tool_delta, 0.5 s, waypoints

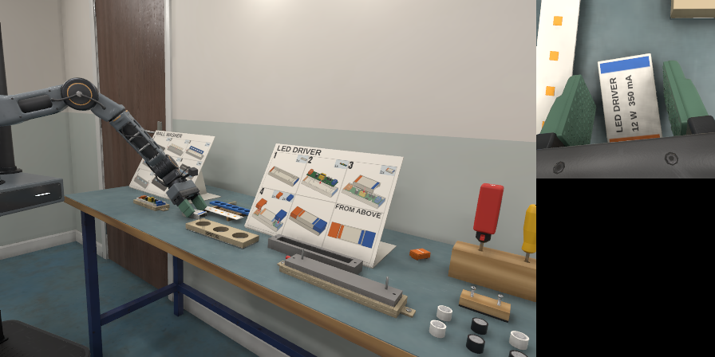R -236 323 1070, 64 71 -30, -42 0 -91, 59. Base. Camera 351, 1 19 98, 100 -5 0

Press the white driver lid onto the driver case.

R503502497501500501475 B500500500
